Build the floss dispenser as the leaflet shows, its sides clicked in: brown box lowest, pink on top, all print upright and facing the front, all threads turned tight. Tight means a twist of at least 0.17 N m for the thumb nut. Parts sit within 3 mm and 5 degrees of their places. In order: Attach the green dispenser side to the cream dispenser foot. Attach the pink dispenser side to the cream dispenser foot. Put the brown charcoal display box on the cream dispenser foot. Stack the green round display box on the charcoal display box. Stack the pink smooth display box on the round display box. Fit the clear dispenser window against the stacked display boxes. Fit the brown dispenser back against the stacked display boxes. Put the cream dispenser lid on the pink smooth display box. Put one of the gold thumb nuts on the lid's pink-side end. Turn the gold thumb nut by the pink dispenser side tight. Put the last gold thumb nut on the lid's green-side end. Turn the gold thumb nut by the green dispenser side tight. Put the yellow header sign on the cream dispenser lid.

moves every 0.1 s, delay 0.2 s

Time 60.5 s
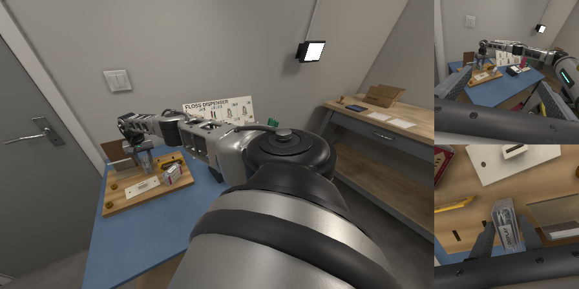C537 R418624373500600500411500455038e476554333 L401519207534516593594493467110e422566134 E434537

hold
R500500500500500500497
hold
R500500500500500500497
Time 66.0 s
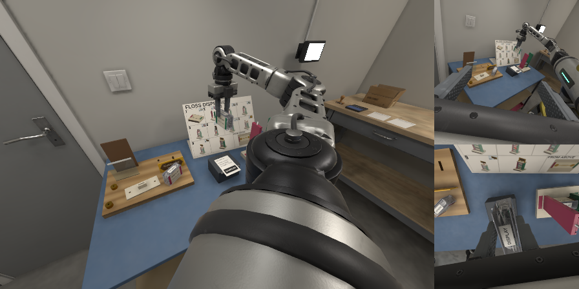C537 R511571393500600500587500549033e559534342 L401519207534516593594493467110e422566134 E434537

R521496505500518499500
R521496505500519499500
R521495504500518500500
R521495505500518500500
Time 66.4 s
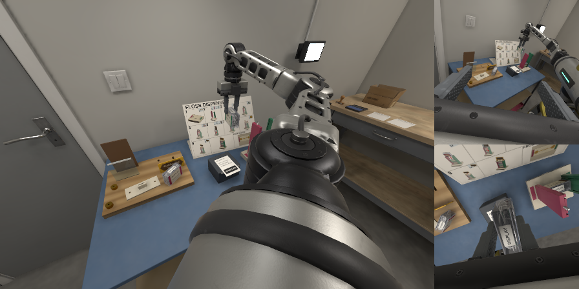C537 R519570395500600500596500527033e561535341 L401519207534516593594493467110e422566134 E434537

R522496505500518500500
R521496505500518500500
R521496504500519500500
R521496504500519500500
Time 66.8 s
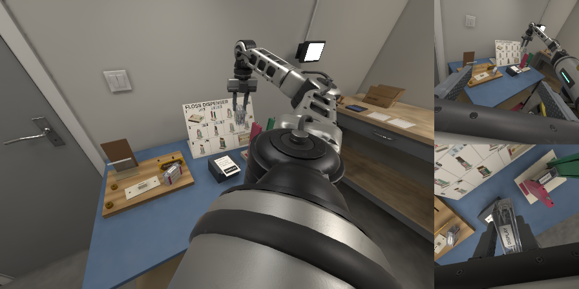C537 R528568397500600500600500499033e564535339 L401519207534516593594493467110e422566134 E434537

R521496505500518500500e505495496
R522497505500518500500e506489495
R522497505500518500500e507487493
R521497505500518500500e504488496
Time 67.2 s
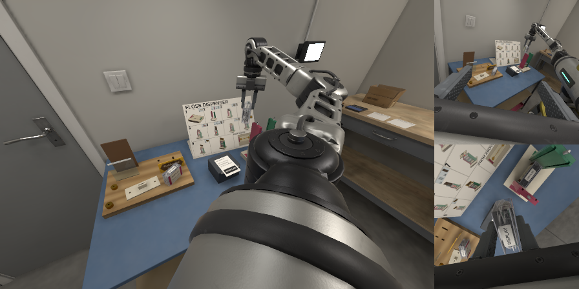C537 R539566399499600500595500468033e568533337 L401519207534516593594493467110e423566134 E434537

R521497505501518500500e505489495
R521498505500518500500
R522498505500518500500
R521499505500518500500
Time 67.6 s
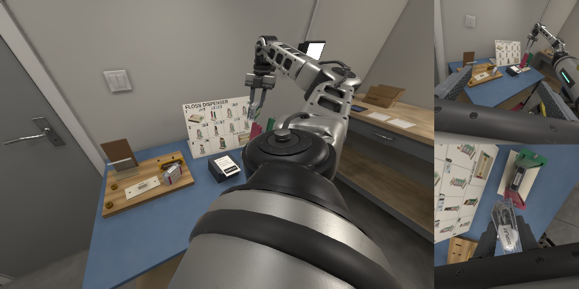C537 R548565402499600500582501443033e569528335 L401519207534516593594493466110e423566134 E434537

R521500504500519499500
R521502504500519499500
R521505505500518500500
R521507505500517500500
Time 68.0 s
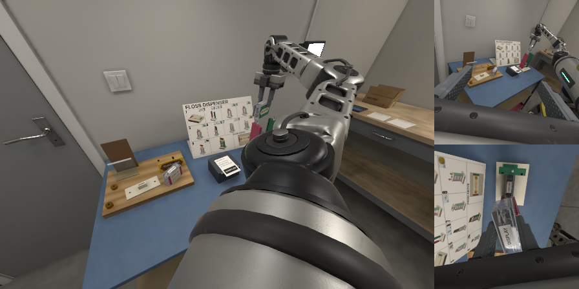C537 R556565403500600500566500425033e570528335 L401519207534516593594493467110e423566134 E434537

R517510504500514500500
R512512503500510500500
R506508501500505500500
R502503500
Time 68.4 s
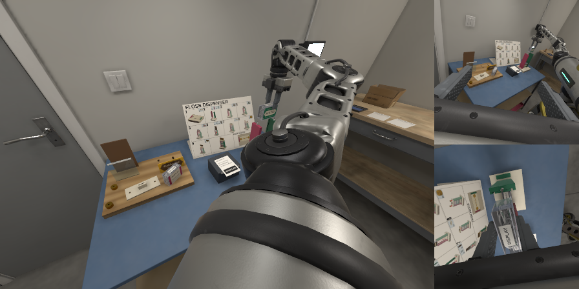C537 R564569405500600500546500411033e570528335 L401519207534516593594493467110e423566134 E434537

hold
hold
R499503501
R499507502
R499509502
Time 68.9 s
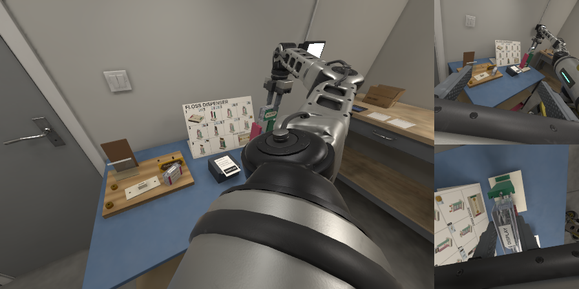C537 R565570405500600500544500410033e570528334 L401519207534516593594493467110e423566134 E434537

R499508501
R500508500
R500508500
R500509500
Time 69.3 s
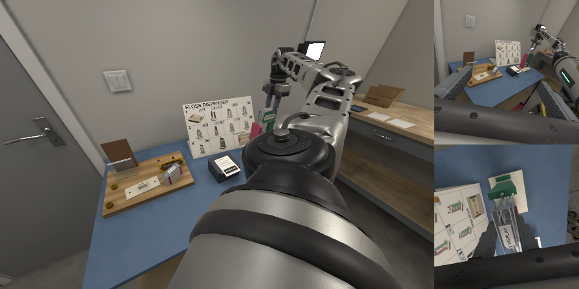C537 R565574406500600500544500410033e570529335 L401519207534516593594493467110e423566134 E434537

R500508500
R500505500
hold
hold
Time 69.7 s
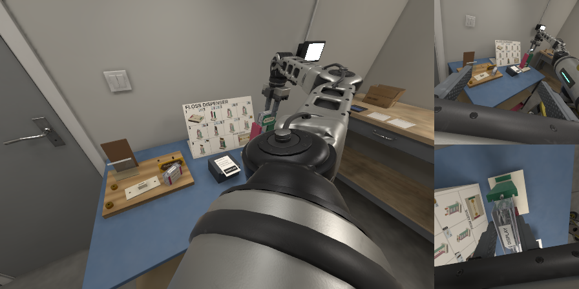C537 R565578406500600500544500410033e570529334 L401519207534516593594493467110e423566134 E434537

hold
R500508500
R500518500e502507498
R500528500
R500535500
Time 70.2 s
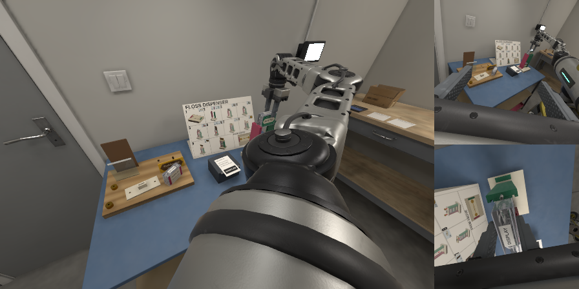C537 R565579406500600500544500410033e570530334 L401519207534516593594493467110e423566134 E434537

R500539500
R500539500
R500536500
R500531501
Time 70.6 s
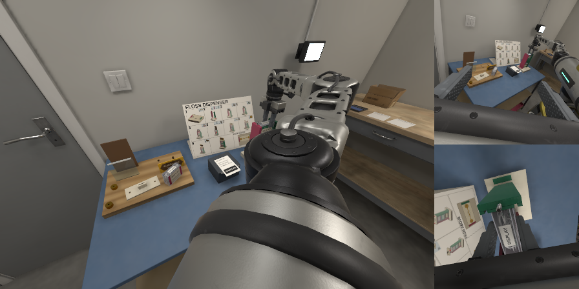C537 R565596406500600500544500410033e570534335 L401519207534516593594493467110e422566134 E434537

R500522501
R500513500501501500514
R500506499
R501501499500500500500
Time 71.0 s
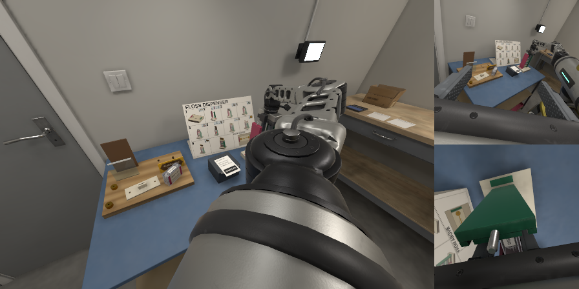C537 R565608406500600500544500410034e569535336 L401519207534516593594493467110e422566134 E434537

hold
R500499501
R500493500e503502498
R499484500
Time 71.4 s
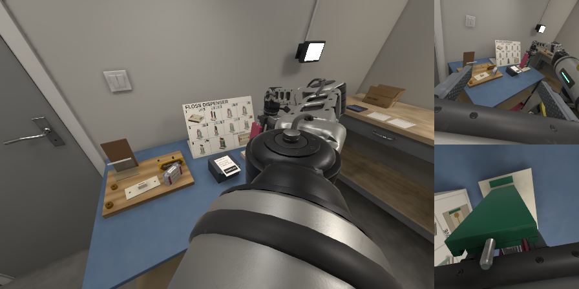C537 R565609406500600500543501410047e569535336 L401519207534516593594493467110e422566134 E434537

R500474500
R500469500
R501473499
R500480499
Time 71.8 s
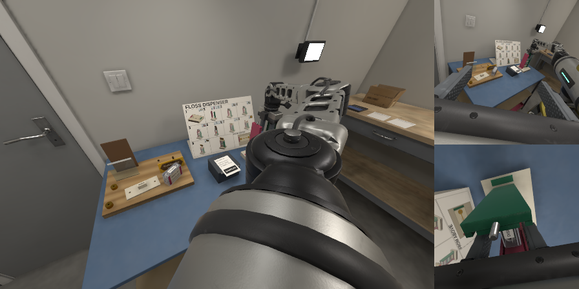C537 R565602406500600501543501410047e570535335 L401519207534516593594493467110e422566134 E434537

R500490500
hold
R500500500
hold
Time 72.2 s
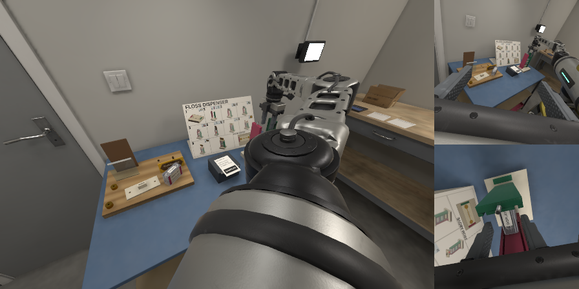C537 R565593406500600500543501410047e571533334 L401519207534516593594493467110e422566134 E434537

R500498500
R498491499
R494481498500499500500
R485471494500497500500e504496496
R475467490500495500500e505497495
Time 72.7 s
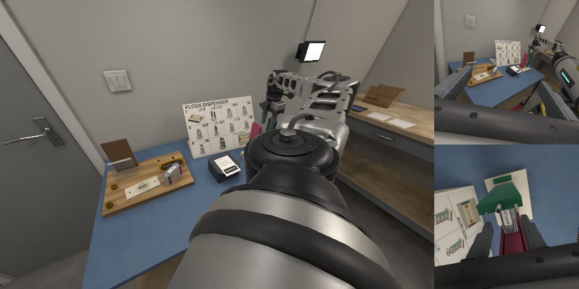C537 R564590406500600500544501410047e571531333 L401519207534516593594493467110e422566134 E434537

R464473486500494500500
R457484482500494500500
R453495481499493500500
R452501480499493500503
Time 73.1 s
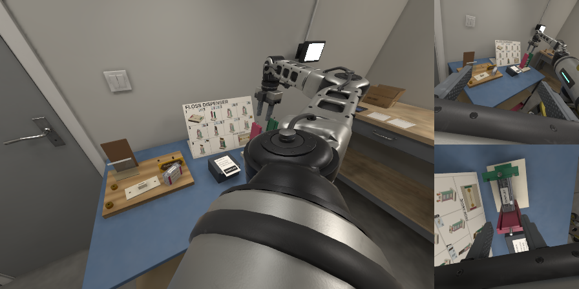C537 R554579402500600501549501413047e573530332 L401519207534516593594493467110e422566134 E434537

R451506480500493501500
R452508481500493501500
R453511481499493500500
R453512481499493500500e486506512
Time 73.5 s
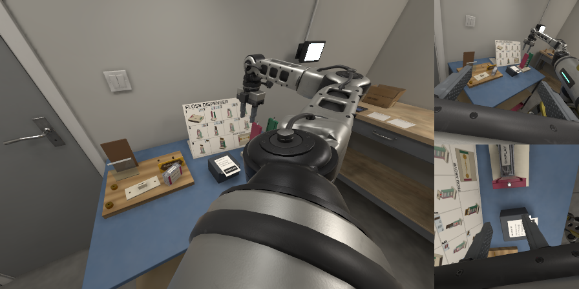C537 R531579392500600501559501419050e572530333 L401519207534516593594493467110e422566134 E434537

R453514481500493500500e486509512
R454514481500493501503
R454515481500493501500
R454517481500493500500
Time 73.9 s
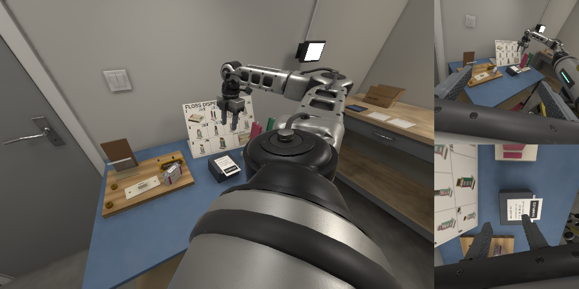C537 R513584385500600500566500425050e567532337 L401519207534516593594493467110e422566134 E434537

R454517482500493500500
R455517482499493500500
R455517482500493500500
R455518482500493500500
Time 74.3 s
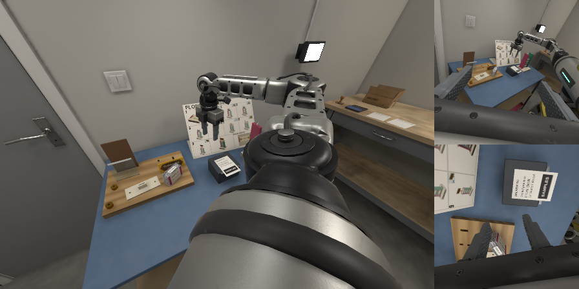C537 R493591377500600500574500433053e557535344 L401519207534516593594493467110e423566134 E434537

R455518481500493501500
R455519482500494501500
R456519482500494500500
R458519483500494500500
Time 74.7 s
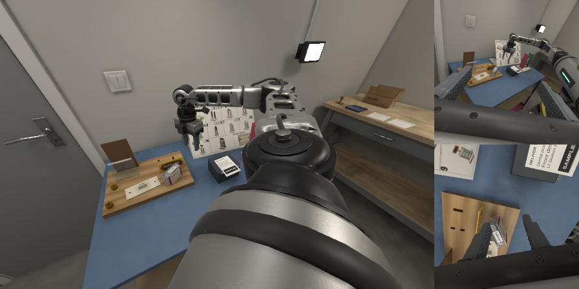C537 R470600368500600500581500442053e538540350 L401519207534516593594493467110e423566134 E434537

R467516487500496500500
R479512491500497501500
R490507496
hold
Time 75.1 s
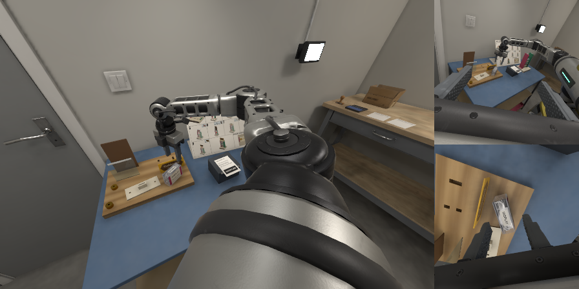C537 R454607361500600500585500448053e525545352 L401519207534516593594493467110e423566134 E434537

R500500500
hold
R500501500
R500509500
R500519500
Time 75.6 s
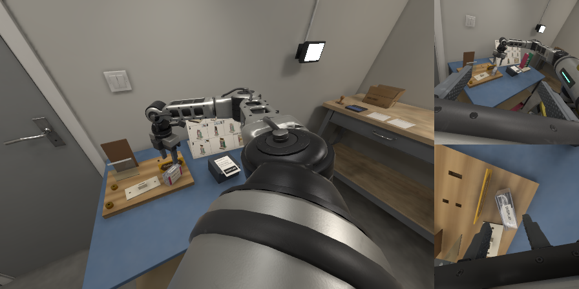C537 R453609361500600500586500449053e524545351 L401519207534516593594493467110e423566134 E434537

R501527500500501500500
R501530499
R500527500500499500500
R500520500500498499500
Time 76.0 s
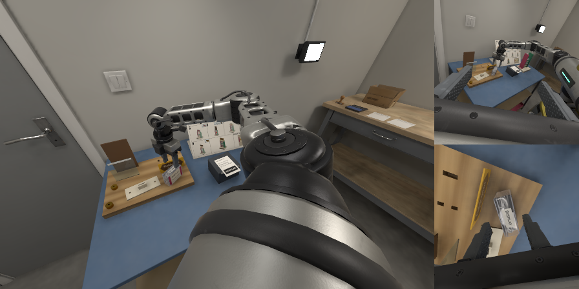C537 R453616361500600500586500448053e523547351 L401519207534516593594493467110e423566134 E434537

R500511500
hold
hold
hold
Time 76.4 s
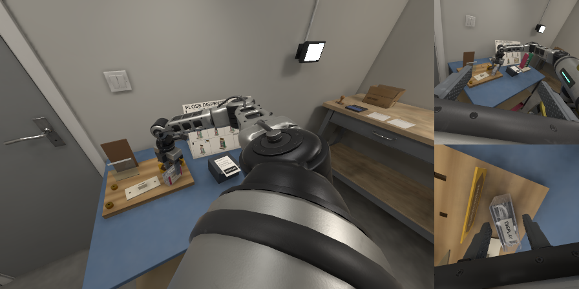C537 R453625361500600500586499449053e521550351 L401519207534516593594493467110e423566134 E434537

R500500500501500500497
hold
R500500500500500500497
hold
R500500500500500500497
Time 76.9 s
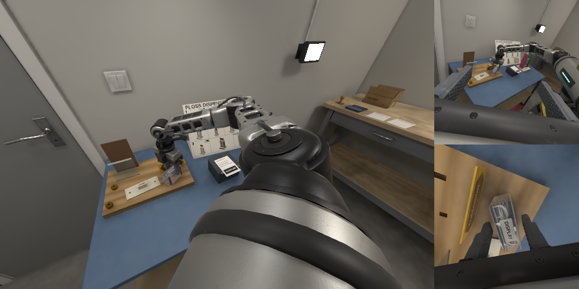C537 R453625361500600501586500449050e521550351 L401519207534516593594493467110e423566134 E434537

hold
R500500500500500500497
hold
R500500500500500500497
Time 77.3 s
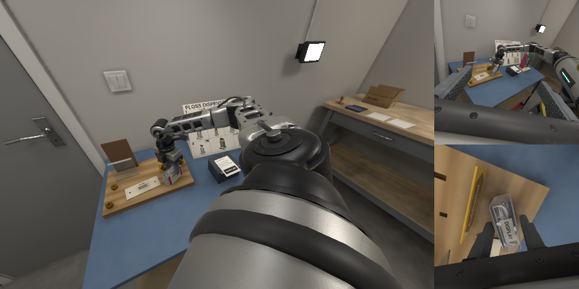C537 R453625361500600501586500449041e521550351 L401519207534516593594493467110e423566134 E434537

hold
R500500500500500500497
hold
R500500500500500500497
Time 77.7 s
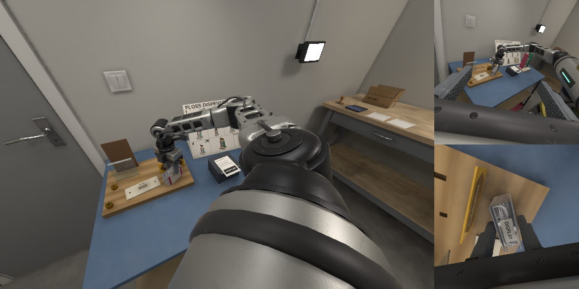C537 R453625361500600500586500449038e521550351 L401519207534516593594493467110e423566134 E434537

hold
R500500500500500500497
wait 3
R501490500500499500500
R504478501500498500500
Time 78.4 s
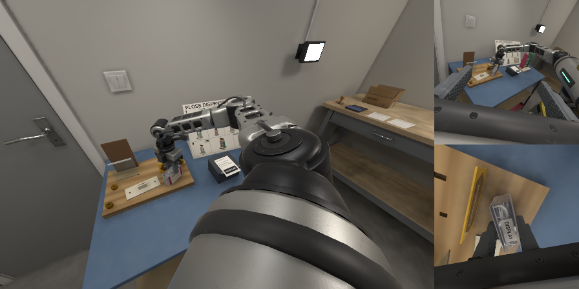C537 R453625361500600500586500449033e521550351 L401519207534516593594493467110e423566134 E434537

R509468504500494500500
R515464507500488500500
R518467508500484500500
R519472507499483500500
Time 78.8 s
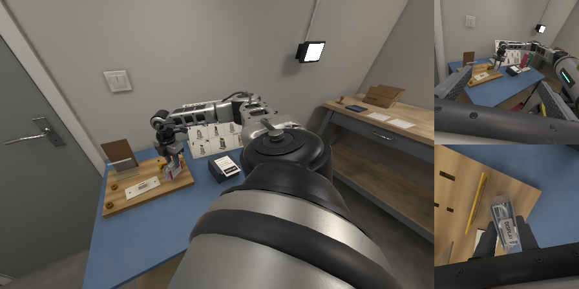C537 R457613362500600501591500458033e527546351 L401519207534516593594493467110e423566134 E434537

R519475508500482500500
R520477508500481500500
R521478509500481500500
R522479509500482499500
